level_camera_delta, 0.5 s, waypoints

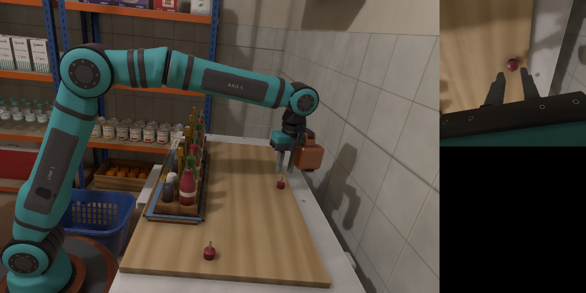R 240 388 769, 0 100 0, 97 0 23, 28. Camera 472, 4 39 92, 100 -9 0

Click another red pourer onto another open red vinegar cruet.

R499526500
